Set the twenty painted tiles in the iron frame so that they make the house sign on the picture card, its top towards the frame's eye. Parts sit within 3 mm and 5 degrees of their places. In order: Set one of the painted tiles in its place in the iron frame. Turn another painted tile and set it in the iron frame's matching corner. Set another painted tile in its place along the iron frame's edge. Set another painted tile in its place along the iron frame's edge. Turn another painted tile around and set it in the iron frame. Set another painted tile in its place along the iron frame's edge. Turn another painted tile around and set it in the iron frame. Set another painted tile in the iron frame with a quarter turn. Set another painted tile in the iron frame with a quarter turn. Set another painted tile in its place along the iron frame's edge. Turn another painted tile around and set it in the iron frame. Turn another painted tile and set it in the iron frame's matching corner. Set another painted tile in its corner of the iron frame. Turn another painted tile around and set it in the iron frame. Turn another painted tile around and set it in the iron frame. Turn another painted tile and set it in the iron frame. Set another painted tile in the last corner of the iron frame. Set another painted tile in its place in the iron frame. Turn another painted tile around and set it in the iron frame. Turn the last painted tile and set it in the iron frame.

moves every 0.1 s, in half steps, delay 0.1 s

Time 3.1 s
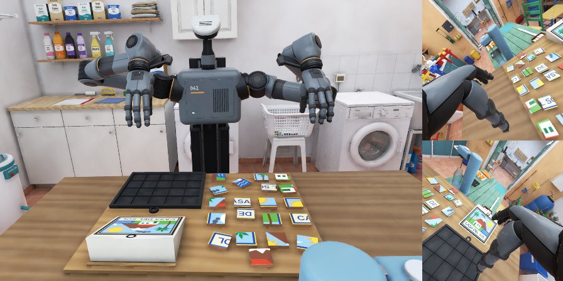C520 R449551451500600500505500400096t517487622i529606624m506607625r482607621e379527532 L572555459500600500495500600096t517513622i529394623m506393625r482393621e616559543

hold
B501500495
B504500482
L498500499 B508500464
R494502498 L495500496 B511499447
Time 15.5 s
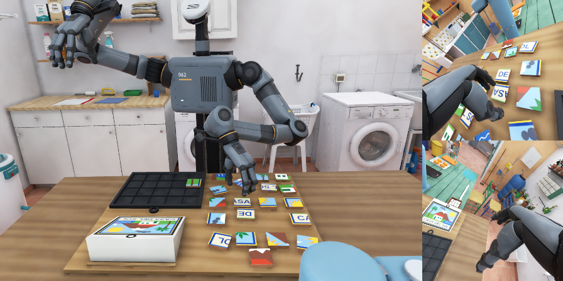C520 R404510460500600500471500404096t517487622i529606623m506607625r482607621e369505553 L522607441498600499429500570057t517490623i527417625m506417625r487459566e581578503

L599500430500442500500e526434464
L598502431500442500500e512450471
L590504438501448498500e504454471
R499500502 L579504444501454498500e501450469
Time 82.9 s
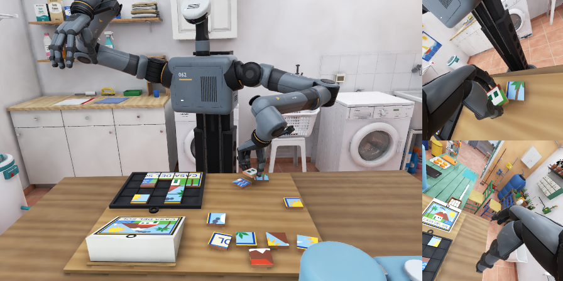C520 R404510460500600500471500404096t517487622i529606623m506607625r482607621e369505553 L526607472505600499569496428046t517485624i526423625m506423625r487460559e602551510

L384496483496408499500t500492499r500499498
L387498486497408497500
L390498489497408497500
R500500500 L392498493498408499500r500498499
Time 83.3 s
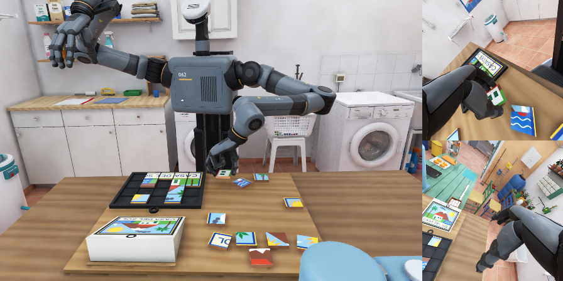C520 R404510460500600500471500404096t517487622i529606623m506607625r482607621e369505553 L498606468509600502600491498046t516485624i526423625m506423625r487459557e597558505

L395500498498408499500
L397502502497408497500
R499500502 L400502505497408497500
L404502506500406497500
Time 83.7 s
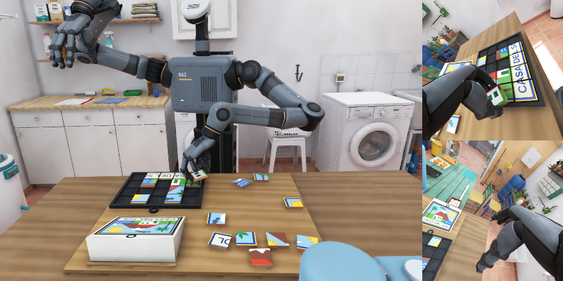C520 R404510460500600500471500404096t517487622i529606623m506607625r482607621e369505553 L479606468508599507583489555046t516485624i526423625m506423625r486457556e578575498

L410502509500408497500
L420504509500416497500
L434506511500428497500
R503500500 L453508512500444497500
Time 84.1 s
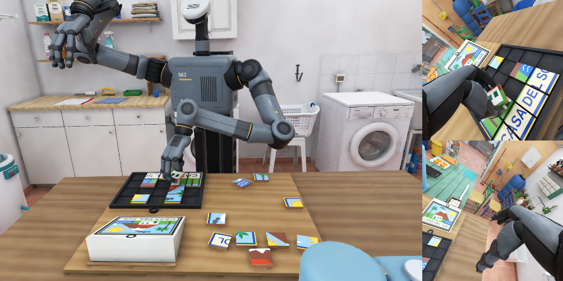C520 R404510460500600500471500404096t517487622i529606623m506607625r482607621e369505553 L460606469503599513533487594046t516485624i526423625m506423625r486457556e550586494

L465508509500458500500
L479510506500474500500
L490512502500486500500
hold
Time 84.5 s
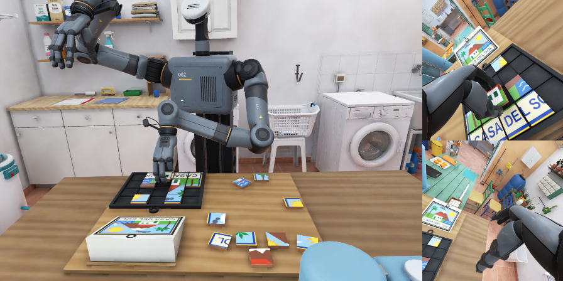C520 R404510460500600500471500404096t517487622i529606623m506607625r482607621e369505553 L454608471500599514506486599046t516485624i526423625m506423625r486457556e540588496

hold
hold
hold
hold
R499498502 L499508502
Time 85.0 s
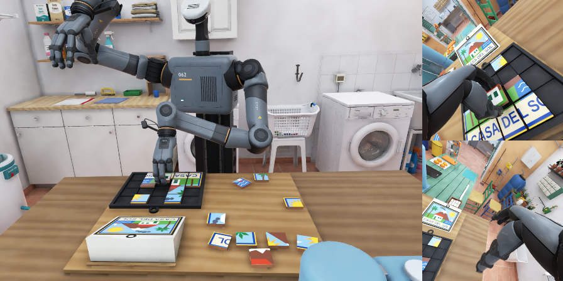C520 R404510460500600500471500404096t517487622i529606623m506607625r482607621e369505553 L453609471500599514504486599046t516485624i526423625m506423625r486457556e540588496

L499516502498500499500t502492499
L500518500
L498516499t501494499i500504499m500503499
L500512500t500498500i500501500m500501500
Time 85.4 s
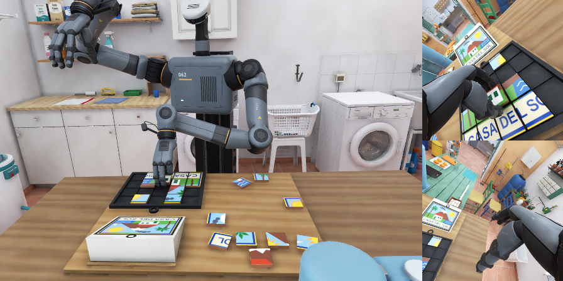C520 R404510460500600500471500404096t517487622i529606623m506607625r482607621e369505553 L453612471500599513504487599046t517485624i526423625m506423625r486457556e541589496

L500508500t499500500i500499500m500499500
Lt499501500i500498500m500498500
L500498500t499502500i500498500m500498500
L500482500t500503500i500498500m500497500
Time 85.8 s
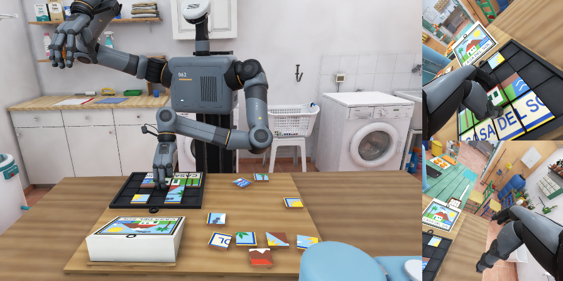C520 R404510460500600500471500404096t517487622i529606623m506607625r482607621e369505553 L453614471500599513504487599049t516487624i526421625m506421625r486457556e541589497

L503468500t500504500i500495500m500495500r500501503
L514470496500506500500t500502500m500496500r500501505
L528478490500514500500r500501505
R503500500 L551486481499524502500r500501505e566486492
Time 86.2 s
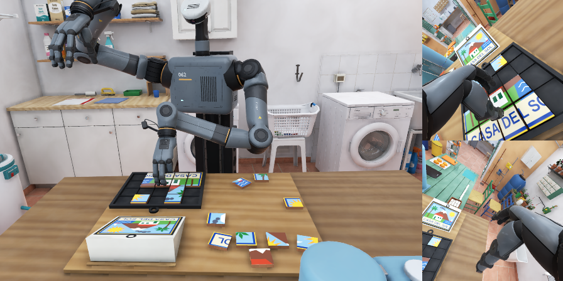C520 R404510460500600500471500404096t517487622i529606623m506607625r482607621e369505553 L455608470501599513507487599057t516490624i527417625m506417625r487458560e544588495

L571490474497532500500t501500500r500501505e593480497
L590494467497540500500r500501504e618474508
L605494462497546503500r500501503e636464524
L611496462497550503500e643450538
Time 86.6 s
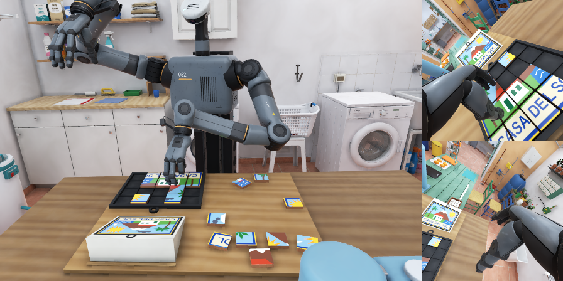C520 R404510460500600500471500404096t517487622i529606623m506607625r482607621e369505553 L472606464503599510533489594057t517490624i527416625m506416625r487460565e568582497

L614496462496550502500r500500501
L617496461496550502500
L615498463497550503500
L617500461497552503500
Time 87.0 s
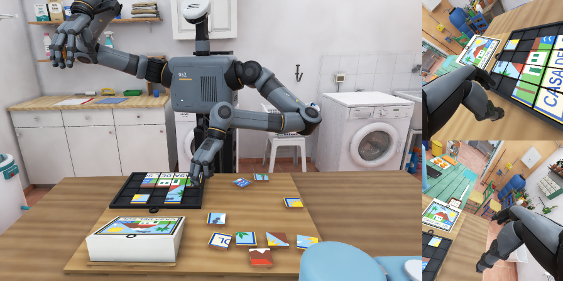C520 R405510460500600500471500404096t517487622i529606623m506607625r482607621e369505553 L496606456505600506566492575057t517490624i527416625m506416625r487460567e595566509

L619500461496552505500
L621500463498550506500e551408542
L621502463499548504500e530436532
L621504463497550503500e516470522
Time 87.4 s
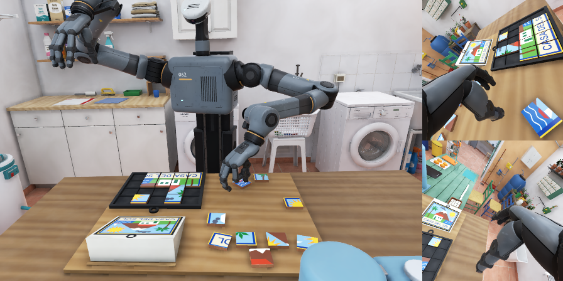C520 R404510460500600500471500404096t517487622i529606623m506607625r482607621e369505553 L522607448503600502589496545057t517490624i527416625m506416625r487460567e607547518

L620506464499550504500e505496510
L610508469500546503500
L596510475500542503500
L577514482502534501500
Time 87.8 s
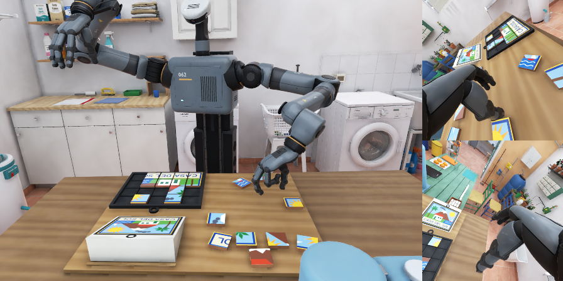C520 R404510460500600500471500404096t517487622i529606623m506607625r482607621e369505553 L547608440501600500599499511057t517490624i527416625m506416625r487460567e607548519

L556514488502524501500
L534516495503516500500
L517514496501508498500
L507512498
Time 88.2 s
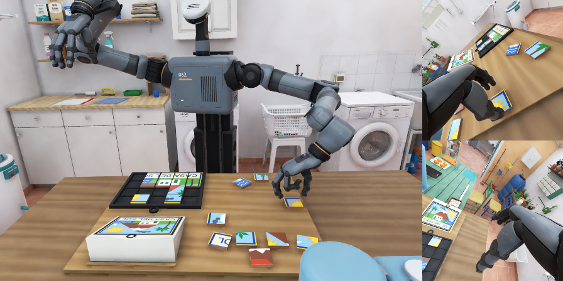C520 R404510460500600500471500404096t517487622i529606623m506607625r482607621e369505553 L558611438499600500600501495057t517490624i527416625m506416625r487460567e605552517

R500500500
hold
hold
L498518499501502498500
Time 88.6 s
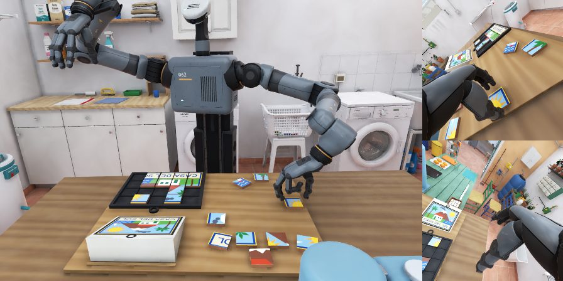C520 R404510460500600500471500404096t517487622i529606623m506607625r482607621e369505553 L558612437500600500600500495057t517490624i527416625m506416625r487460567e605552516

L500534497t500498500i500502500m500502500
L500532497t500496500r500500499
L500520500t500498500m500502500r500500499
L499512502t500495500i500505500m500505500r500500501
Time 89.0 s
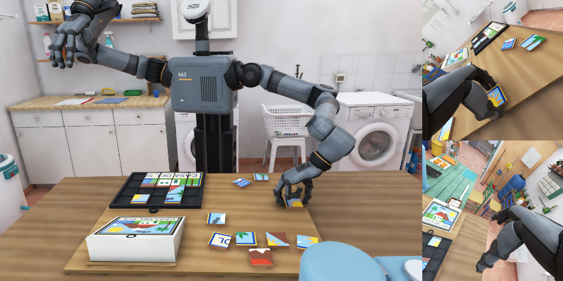C520 R404510460500600500471500404096t517487622i529606623m506607625r482607621e369505553 L558617437500600501600500494054t517488624i527418625m506418624r487460566e604555515

L502512501m500505500r500500501
Li500505500m500505500
L504510501i500505500m500504500
L504498501t500495500
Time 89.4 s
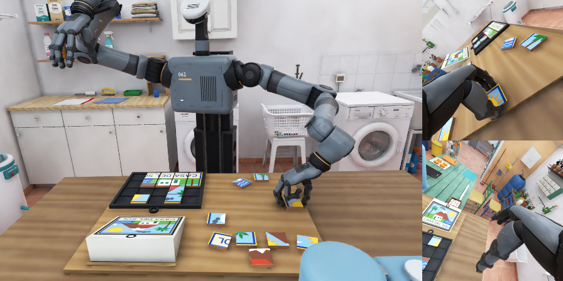C520 R404510460500600500471500404096t517487622i529606623m506607625r482607621e369505553 L558617437500600501600500494050t517487624i527419625m506422624r487460567e604555515

L500482500t500501500i500505500m500499500
L483464501500494500500t500497500i500499500m500502500r500500499
L465458504500488500500t500492499i500501500m500504499r500500497e509474502
L438468507500480500500t501490499
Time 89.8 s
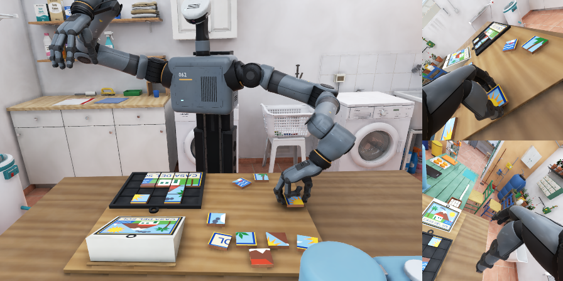C520 R405510459500600500471500404096t517487622i529606623m506607625r482607621e369505553 L556612437500600501600500497048t517487624i526422625m506423625r487460566e605552516

R497500503 L415480505500472503500i500504499m500505499r500500497
L393490507500464503500t500492499m500506499r500500497
L377492506500458503500r500500497
L369492510497454503500r500500497
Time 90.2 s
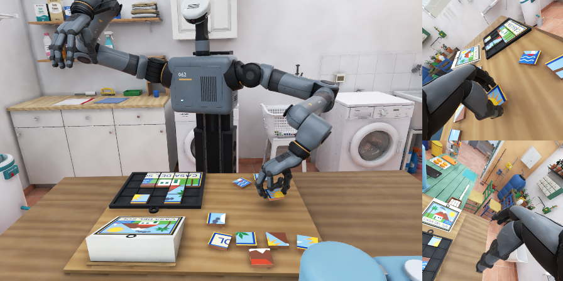C520 R404510460500600500471500404096t517487622i529606623m506607625r482607621e369505553 L536609439499600502598500520046t517485623i526422624m506423625r487460562e605551515

L366492510497454503500i500503500r500500497
L365492511497454503500
L365494511497454503500t501491499r500499497
L362496512497456503500
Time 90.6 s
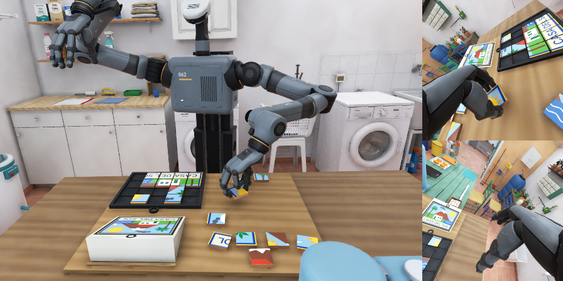C520 R404510460500600500471500404096t517487622i529606623m506607625r482607621e369505553 L508607441498600500585502552046t517485623i526422625m506423625r487460559e597561508

L363498510497456503500
L363498510496454502500r500499499
L362500512496454502500
L363500513496454502500
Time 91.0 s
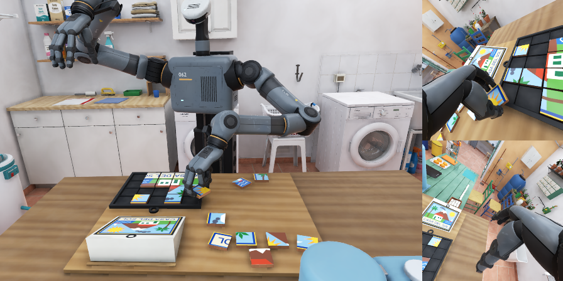C520 R404510460500600500471500404096t517487622i529606623m506607625r482607621e369505553 L479606442496600498563504577046t517485623i526422625m506423625r487458557e574578497

L363500513496454502500
L365502511496454499500
L369504510496454499500
R500500500 L382504510496458499500
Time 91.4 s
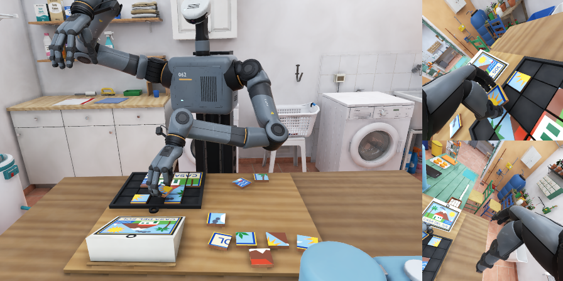C520 R404510460500600500471500404096t517487622i529606623m506607625r482607621e369505553 L446607444497600494529506596046t517485623i526422625m506423625r487458557e540584492

L397504511497464500500e379476492
R503498500 L418506508497472500500e410464487
L442508505497480500500e435470496
L466510502497488500500
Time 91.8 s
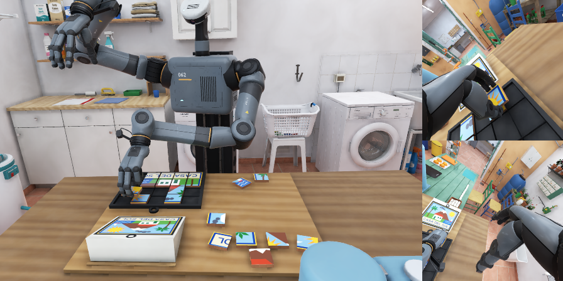C520 R404510460500600500471500404096t517487622i529606623m506607625r482607621e369505553 L429608446499600493509508599046t517485623i526422625m506423625r487458557e519579490

L483510501499494502500
L493506502
hold
L500500500500500500500
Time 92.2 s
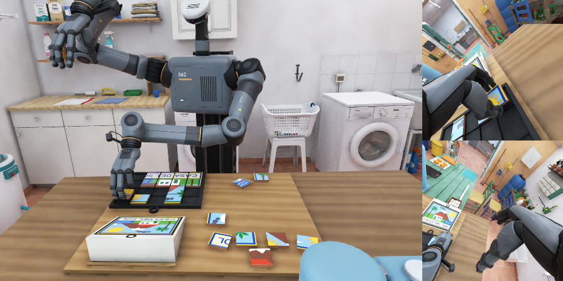C520 R404510460500600500471500404096t517487622i529606623m506607625r482607621e369505553 L426610446499600492504508600046t517485623i526422625m506423625r487458557e516578491

hold
hold
R499500502 L497508500499502492500
L494516500499504483500
L494518500499504486500
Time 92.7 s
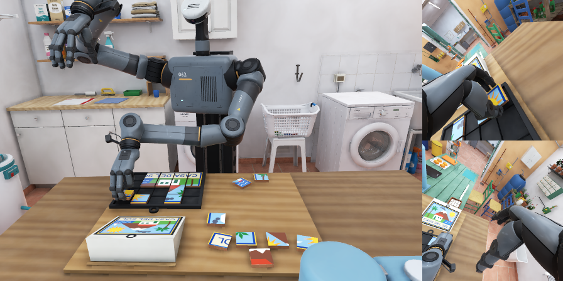C520 R404510460500600500471500404096t517487622i529606623m506607625r482607621e369505553 L425612446505600492506508599046t517485623i526422625m506423625r487458557e514577491

L497516500t500494500i500503500m500504499r500499500
L500512500t500498500i500501500m500501500r500499500
L502506501t500501500i500499500m500499500r500501500
Lt500501500i500498500m500498500r500501500
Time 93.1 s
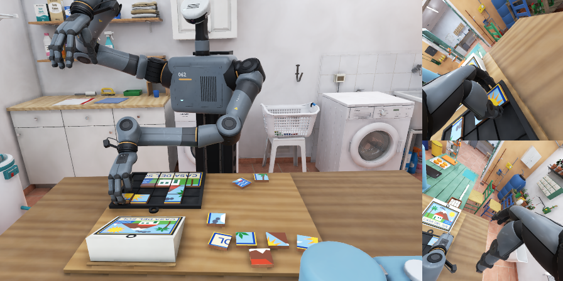C520 R404510460500600500471500404096t517487622i529606623m506607625r482607621e369505553 L425614446507599491508509599048t517486624i526422625m506423625r486457557e513577492

L501502498t500502500i500498500m500498500
L501488498t500502500i500497500m500498500
L503472497t500504500i501495500m500496500
L514470491502500501500t500502500m500495500r500501503
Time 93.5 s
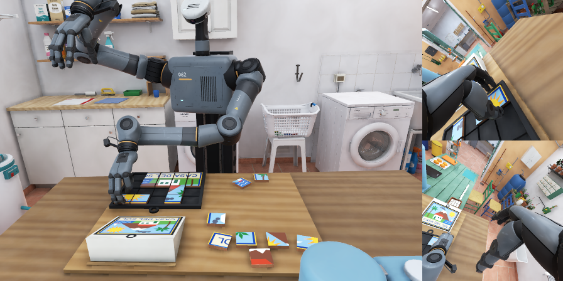C520 R404510460500600500471500404096t517487622i529606623m506607625r482607621e369505553 L425611446507599491507508599053t517489624i527418625m506420625r487458557e513576491

L527478484502502501500r500501505
L546484472502504501500r500502506
L563488459502506501500r500501506e561502479
L579490447504508501500r500500505e576502477
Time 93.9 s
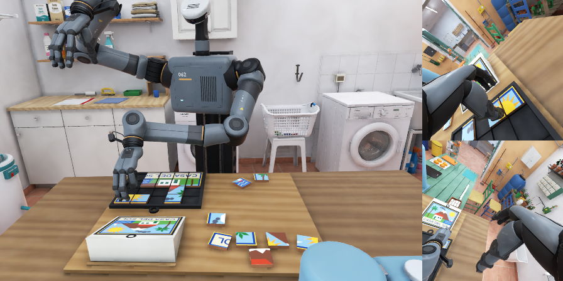C520 R404510460500600500471500404096t517487622i529606623m506607625r482607621e369505553 L434607440506600492510508599057t517490624i527416625m506416625r487460563e522577488

L591488439504510501500e587502480
L597484436503510503500e588498487
L599480436503508503500r500500501e586492490
L598478437503508503500
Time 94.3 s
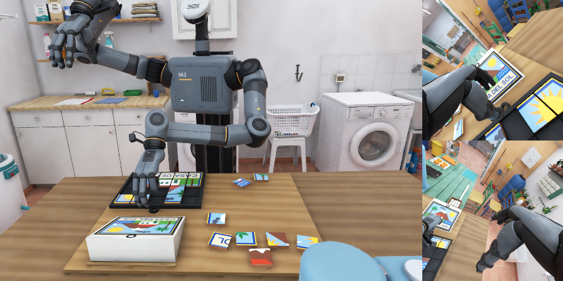C520 R404510460500600500471500404096t517487622i529606623m506607625r482607621e369505553 L455604427504600494517505598057t517490624i527416625m506416625r487460566e541576485

L595478437503510503500
L597484436503510503500
L597490436503508503500
L597496436504508501500
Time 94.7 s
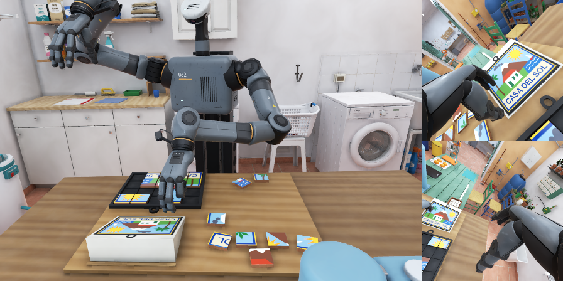C520 R404510460500600500471500404096t517487622i529606623m506607625r482607621e369505553 L476601413501600496524503597057t517490624i527416625m506416625r487460567e557574485

L595498437504508501500e555476504
L587500443503508503500e548476503
L576502450503508503500
L558516461502506501500
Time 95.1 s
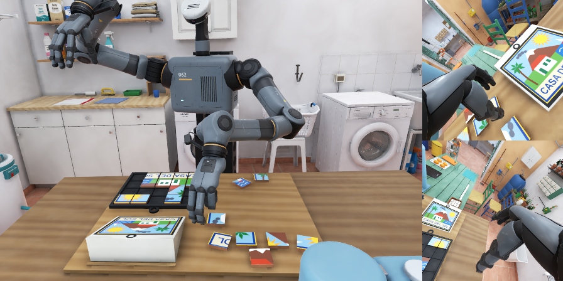C520 R404510460500600500471500404096t517487622i529606623m506607625r482607621e369505553 L494601401500600499531501595057t517490624i527416625m506416625r487460567e566569486

L544530472
L527544484500502500500
L515546492
L505536497
